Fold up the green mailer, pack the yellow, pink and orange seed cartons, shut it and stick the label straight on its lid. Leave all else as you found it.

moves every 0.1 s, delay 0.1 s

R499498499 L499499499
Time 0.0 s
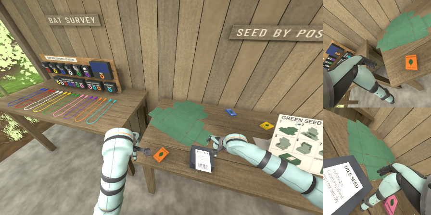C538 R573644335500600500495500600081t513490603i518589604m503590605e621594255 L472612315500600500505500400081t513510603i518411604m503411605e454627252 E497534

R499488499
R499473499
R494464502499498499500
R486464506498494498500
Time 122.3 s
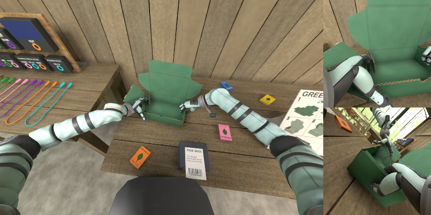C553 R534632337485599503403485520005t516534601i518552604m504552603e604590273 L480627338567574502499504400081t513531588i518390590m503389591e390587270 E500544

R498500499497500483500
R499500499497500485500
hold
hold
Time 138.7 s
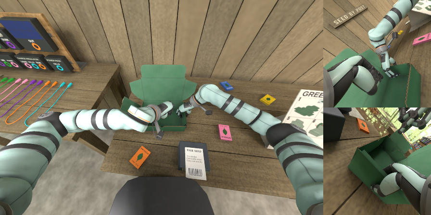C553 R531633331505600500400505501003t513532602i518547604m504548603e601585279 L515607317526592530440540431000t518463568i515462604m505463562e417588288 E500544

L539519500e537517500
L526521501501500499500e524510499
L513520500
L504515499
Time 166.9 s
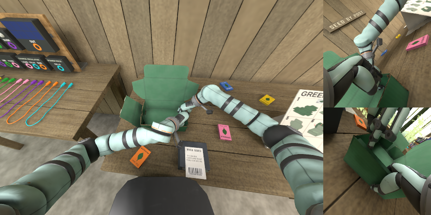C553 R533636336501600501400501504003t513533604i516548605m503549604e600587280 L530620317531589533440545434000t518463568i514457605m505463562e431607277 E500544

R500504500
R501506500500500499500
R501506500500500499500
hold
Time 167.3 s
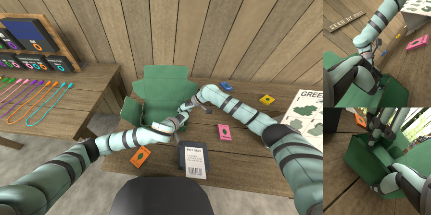C553 R533637337503600500400503504003t514532604i518547605m506548604e599587281 L530620317531589533440545434000t518463568i514457605m505463562e431608277 E500544

hold
Rt504531482i498479490m498492497
R501507500t503527486i499482492m498493498
Rt502524488i499485493m499495498
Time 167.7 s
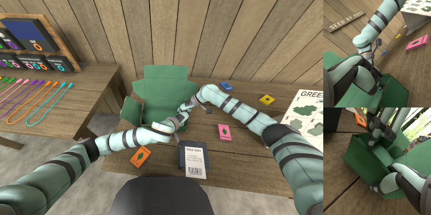C553 R533637337503600500400503504003t514532604i518548605m504548604e599587281 L530620317531589534440545434000t518463568i514457605m505463562e431608277 E500544

Rt502521490i499486494
Rt502519492i500487495 Li501505497
Rt502518492i497488495m500496498 Li501505497
Rt501518493m500496499 Li501505497
Rt501517493i499489496m500497499 Li501505497
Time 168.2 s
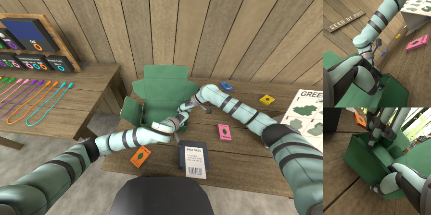C553 R533637337503600501400503504004t514532604i518547605m504548604e599587281 L530620317531589534440545434000t518463568i514457605m505463562e431608277 E500544

Rt501515495i500491497 Li501506497
R502508500t501512496i500493498m500498500 Li501506497
R502509500t501510497m500499500 Li501506497
Rt501509497i500494498 Li501506497
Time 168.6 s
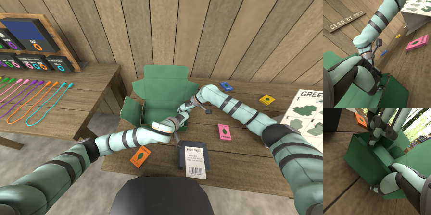C553 R533637337503600500400503504005t513531604i517548605m504549604e599587281 L530620317531589534440546434000t518463568i514457605m505463562e431608277 E500544

Rt500508498i500495499 Li501506497
Rt500507498i500496499m500499500 Li501506497
Li501506497
Rt500507498i500497499 Li501506497
Rt500506498 Li501506497
Li501506497
R502506500 L502513501i501506497
R502504500500500501500i500498500m499500500 Li501506497
R502503500 Li501506497
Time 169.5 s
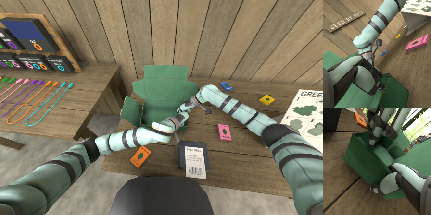C553 R533637337503600500400503504006t513530604i518547605m504549605e599587281 L530620317531589534440546434000t518463568i514457605m505463562e431608277 E500544

R502501500500499501500 L502514501i501506497
R502500500500499501500 Li501506497
R502499500500500501500 Li501506497
Li501506497
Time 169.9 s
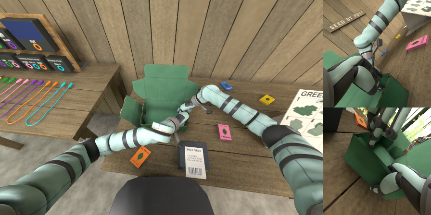C553 R533637336501600501400501503006t513531604i518549606m503550605e599588280 L530620317531589534440546435000t518463568i514457605m505463562e431608277 E500544

R501499500i499495498m501498499 Li501506497
Li501506497
Li501506497
Rt501504499i500497499m500499499 Li501506497
Rt500501500i500499500m499500500 Li501506497
Rt500499500i500501500m500501500 Li501506497
Rt500499500i500501500m500502500 Li501506497
Rt500498500i500502500m500502500 Li501506497
Rt500497500i500502500m500503500 Li501506497
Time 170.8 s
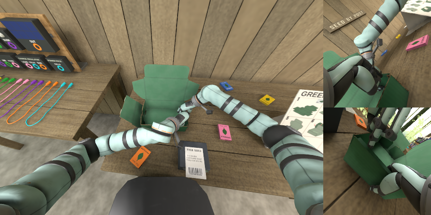C553 R534637336501600501400501503009t513529604i518550606m504551605e600588280 L530620317531589534440546435000t518463568i514457605m505463562e431608276 E500544

Rt500494500i500507500m500506500 Li501506497
Rt500493500i500508499 Li501506497
Ri500505500 Li501506497
Ri500502500 Li501506497
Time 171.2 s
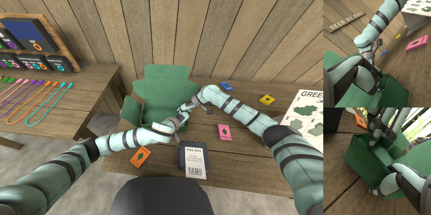C553 R534637336501600501400501503019t513525604i518556605m503556605e599588280 L530620317531589534440546435000t518463568i514457605m505463562e431608276 E500544

Li501506497
Li501506497
Li501506497
Li501506497
Li501506497
Rt500503500i500497500m500498500 Li501506497
R501498500t500505500i500494500m500496500 Li501506497
R501496501t500505500 Li501506497
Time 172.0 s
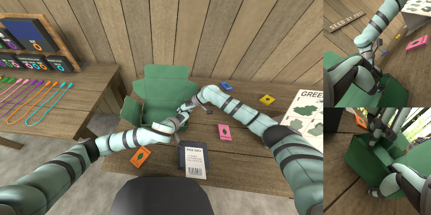C553 R534636336501600501400501503020t513523604i518556606m503556605e600587280 L530620317531589534440546435000t518463568i514457605m505463562e431608276 E500544

R501494501t500504500i500494500m500496500 Li501506497
R500495500t500504500i500494500m500496500 Li501506497
R500497500t500504500i500494500m500496500 Li501506497
R501499500499500501500t500504500i500499499m500496500 Li501506497
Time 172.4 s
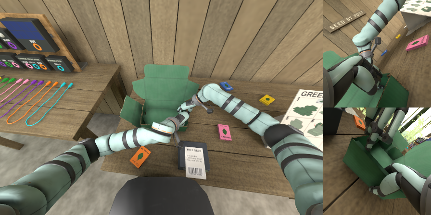C553 R534635336501600501400501503011t513528604i518550606m503552605e600587280 L530620317531589534440546435000t518463568i514457605m505463562e431608276 E500544

Rt500504500m500496500 Li501506497
Rt500504500m500499500 Li501506497
Rt500504499i500494499 Li501506497
Rt501512495i499488497m500496498 Li501506497
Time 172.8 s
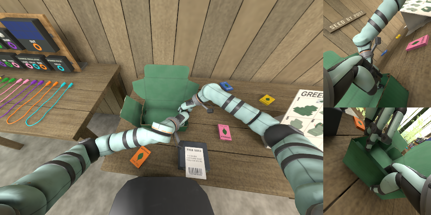C553 R534634336500600500400500503007t513531605i518550605m503550606e600587280 L530620317531589534440546435000t518463568i514457605m505463562e431608276 E500544

Rt502519491i499484494m500493496 L501513501i501506497
Rt503520491i499484494 L501506501i501506497
R501499501m501493497 L501498501i501506497
L501489500i501505497
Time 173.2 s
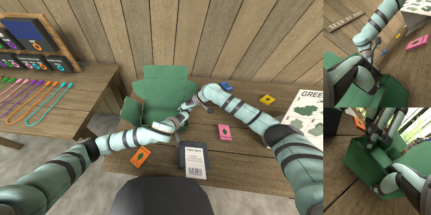C553 R533634336500600500400500503004t513532604i518548606m503549604e600587280 L530620317530590533439545434000t518463568i514459605m505463562e431607276 E500544

L497481499499499501500i501503498
Rt502520491 L488476499498496502500i500498501
L479475500496493503500i499497501e498494506
L469475501493489505500i499496502e497496504
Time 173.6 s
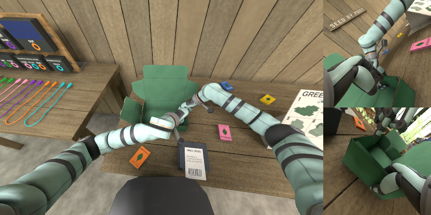C553 R533634335500600500400500503004t513531604i518547606m504548605e600586279 L525610316525592531442540429000t518463568i515462604m505463562e431605278 E500544

L462477502492486506500i500499500e499499500
L458482504491484506500i500498501e499502497
L456488506491482505500e499505495
L455497508491480504500i500499500e498508491
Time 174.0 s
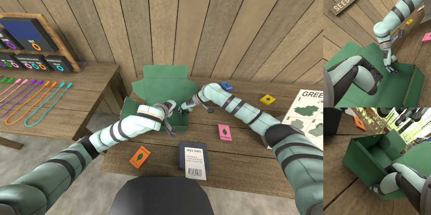C553 R533634336500600500400500504004t513531604i518547606m504548605e600586279 L507603318512597522458525413000t518463568i515460605m505463562e430606276 E500544

L455505510491478503500e498510488
L454509511492477503500
L454511512492477503500
L455511512492478502500
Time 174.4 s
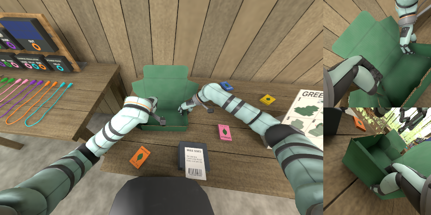C553 R533634336500600500400500504004t513531604i518547606m504548605e600586279 L489606322504599513485514402000t518463568i515460604m505463562e429610272 E500544

L459510511493479502500
L474507506495487502500e501504495
Le499500500
hold
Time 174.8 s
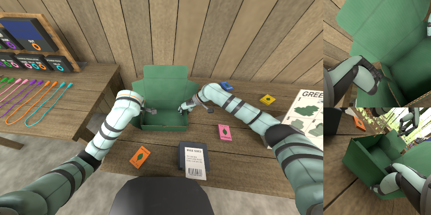C553 R533634335500600500400500503004t513531604i518547606m504548605e600586279 L475609326500600504508504400000t518463568i515460604m505463562e430613267 E500544

hold
Lt500500503i499496502m500500501
Lt498504518i498478504m500497510
Lt497522533i499453499m498477529
Lt496547531i502442489m498445533
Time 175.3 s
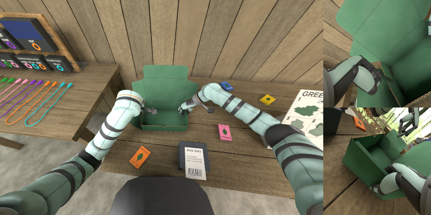C553 R533634336500600500400500503004t513531604i518547606m504548605e600586279 L475609326499600504508504400000t517463572i514454606m505463565e430613267 E500544

Lt495563508i505452484m499432519
Lt498551492m500448502
Lt499529486i503486490m501473493
Lt501511491m500489495
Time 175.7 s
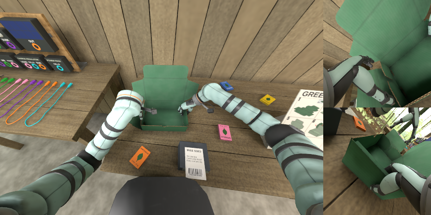C553 R533634336500600500400500503004t513531604i518547606m504548605e600586279 L475609326499600504508504400081t512520599i517396595m503401596e430613267 E500544

Lm500494497
L499502499t500502498
L499508500499500500500t500501499
L499513500498500500500
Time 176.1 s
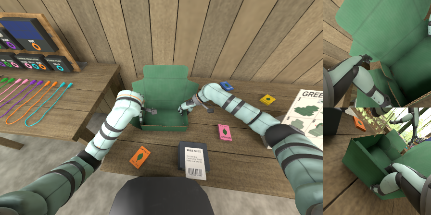C553 R533634336500600500400500503004t513531604i518547606m504548605e600586279 L475611326499600504508504400081t513531589i518390590m503390591e429613267 E500544

L500514500497501500500
L500514500497501500500
L500514500498501499500
L500512499498501499500
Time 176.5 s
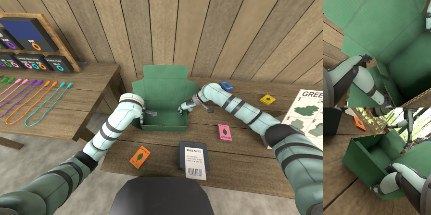C553 R533634336500600500400500503004t513531604i518547606m504548605e600586279 L475617326499600500507500400081t513531589i518390590m503389591e427614266 E500544

L499509499
L499506499
L500505499
L500506499e493498501
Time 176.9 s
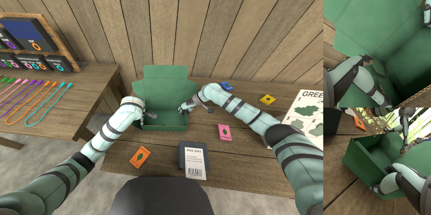C553 R533634336500600500400500503004t513531604i518547606m504548605e600586279 L475622326500600498506498400081t513531589i518390590m503389591e424614265 E500544

L499506499
L499503499
L500501499
hold
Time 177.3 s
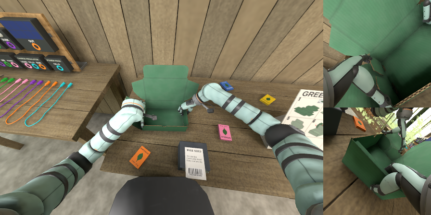C553 R533634336500600500400500503004t513531604i518547606m504548605e600586279 L475624326500600499506499400081t513531589i518389589m503389591e422613265 E500544

hold
Lt500497503i500504504m500503503
Lt500495504i500506505m500505504
hold
Lt500500499i500508506m500505504
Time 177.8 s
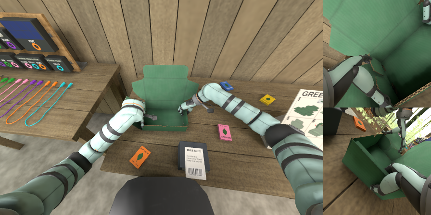C553 R533634336500600500400500504004t513531604i518547606m504548605e600586279 L475624326500600499506499400081t512531590i518389590m503393593e422613265 E500544

Lt500496503i500506504m500501501
hold
Lt500494505i500507504m500501500
hold
hold
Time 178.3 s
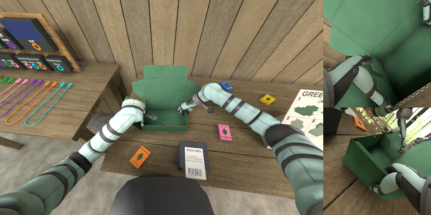C553 R533634336500600500400500504004t513531604i518547606m504548605e600586279 L476624326500600499506499400081t512530590i518390590m503395595e422613265 E500544

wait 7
Rt503521491
hold
hold
Lt488492506i502507507
Lt486490507
Lt488491506
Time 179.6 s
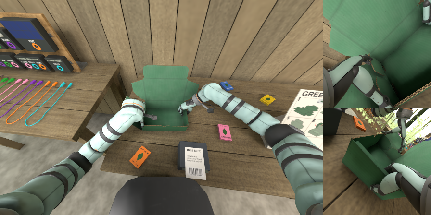C553 R533634336500600500400500503004t513531604i518547606m504548605e600586279 L476624327500600499506499400081t509527594i518390592m503396596e422613265 E500544

L499502500t493496501
hold
Rm499496498
hold
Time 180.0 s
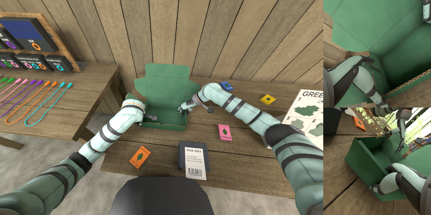C553 R533634335500600500400500504004t514531604i518547606m504547604e600586279 L475625326500600498506498400081t499517599i520397597m503396596e422613265 E500544

hold
Lt499501499
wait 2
L500491499
L500483499
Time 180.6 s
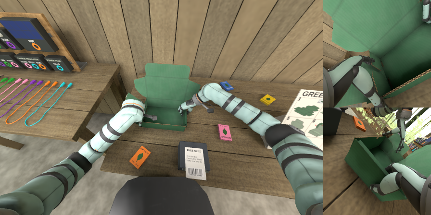C553 R533634335500600500400500504004t514531604i518547606m503547604e600586279 L475625326500600498506498400081t498519597i520398598m503396596e422613265 E500544

L500481500
L500482501500500497500
L499488502498500486500
L497493502496499475500
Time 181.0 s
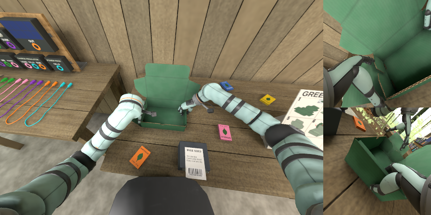C553 R533634335500600500400500504004t514531604i518548606m503547604e600586279 L476617327505600498506498400081t498519597i520398598m503396596e424613266 E500544

L496495503496499469500
L497496504497499468500
Rt501521490 L497497504497499469500
L497497504497499471500
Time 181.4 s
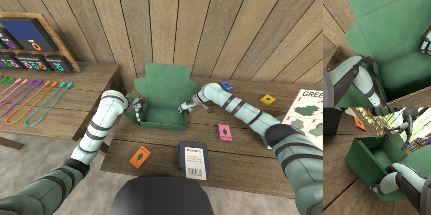C553 R534634335500600500400500504004t514531604i518547606m503547604e600586279 L476615329549587492504489401081t498519597i520398598m503396596e419616257 E500544

L498498503498499482500
hold
L500499499500500499500
hold
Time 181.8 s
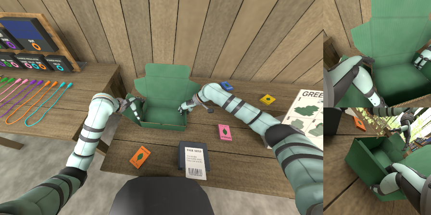C553 R534634336500600500400500504004t514531604i518547606m503547604e600586279 L476614330567574491502485401081t498519597i520398598m503396596e418618254 E500544

Rt500521491i498485493m501496498
hold
hold
Lt499504497i500496498m500503505
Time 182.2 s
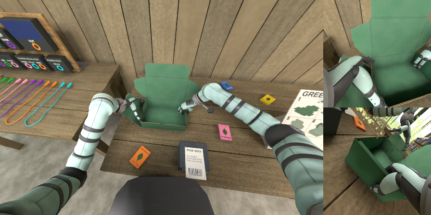C553 R533634335500600500400500504004t512531604i515547605m504548604e600586279 L476614330567574491502486401081t498519597i520398598m503396596e418618254 E500544

Li500495497
Lm500502505
Lt500502499m500497501
Lm500495500
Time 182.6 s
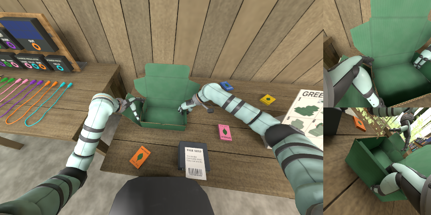C553 R533634335500600500400500503004t512531604i514547605m504547604e600586279 L476614330567574491502486401081t497523594i520393595m503398601e418618254 E500544

Lm500494499
Lm500494499
Lm500495499
hold
hold
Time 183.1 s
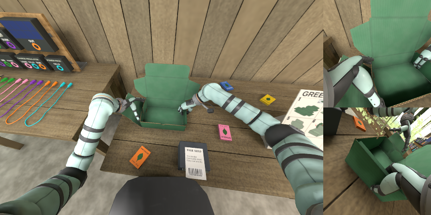C553 R533634335500600500400500503004t512531604i514547605m504547604e600586279 L476614330567574491502486401081t497524594i520393595m503389599e418618254 E500544

R500499498508501499500t502520492
R500499497516503499500t502519493i502486495m500497499
R500499496518503499500t502518493i502487495
R500499496518503498500
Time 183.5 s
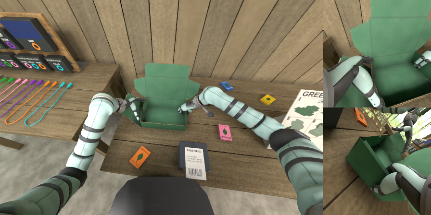C553 R533634335502598518400500507004t511531604i515547605m504548605e604588274 L476614330567574491502486401081t497524594i520393595m503388599e418618254 E500544

R500500497519503498500t502517493i501488495
R500500497517503499500
R500500497510502500500
R500501499504500500500i501489496
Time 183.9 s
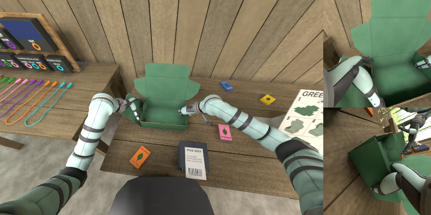C553 R534634335504592540401500511004t511531604i516547605m503548605e607593267 L476614330567574491502486401081t497524594i520393595m503388599e418618254 E500544

R500503500t502516494
R500504499
R500505499
R500505499
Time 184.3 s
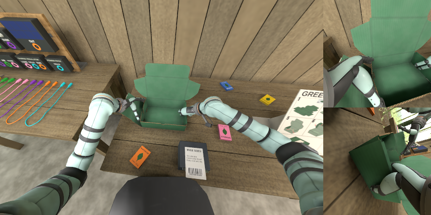C553 R534635336504591541401500511004t511531604i519547605m503548605e607593267 L476614330567574491502486401081t497524594i520393595m503388599e418618254 E500544

R500505499
hold
hold
Rt504516494i498490496 L502502501499496500500
L504506502498493500500
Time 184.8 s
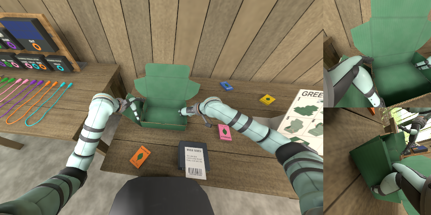C553 R534635336504591541401500511004t511531604i519547605m503548605e607593267 L476615330567574491503485401081t497524594i520393595m503388599e418618254 E500544

L504508502498492500500
L503508502498492500500
L502504501
R500504500 L501500500500499500500
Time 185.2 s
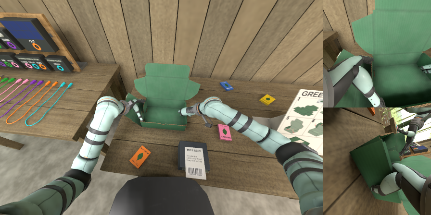C553 R534635336504591541401500511004t510531604i517547605m503548605e607593267 L478618331568573496514482403081t497524594i520393595m503388599e422620253 E500544

hold
Rt506516494
hold
hold
L500499501
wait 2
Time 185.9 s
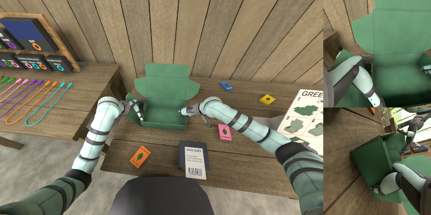C553 R534635336504591541401500511004t511531604i517547605m503548605e607593267 L478618332568573497514482403081t497524594i520393595m503388599e422620253 E500544

hold
L499502500
L499505500
L500504499498500500500
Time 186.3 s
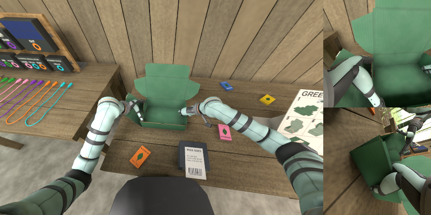C553 R534635336504591541401500511004t511531604i517547605m503548605e607593267 L478620332568573497514482403081t497524594i520393595m503388599e422620252 E500544

L500502498497500499500
L500502497497500499500
L500502497496500500500i499499499
L500503497495500500500i498498498m501500500
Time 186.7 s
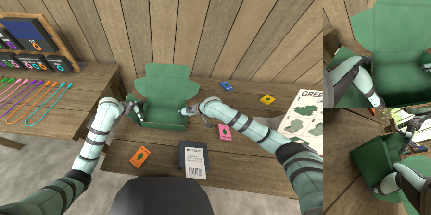C553 R534635336504591541401500511004t511531604i517547605m503548605e607593267 L478621331569573494514478403081t497524594i523391593m503388599e422620253 E500544

L500504498495500499500i495496496
Rt507517494 Li491495495
Li487494493m501501500
Li485494493
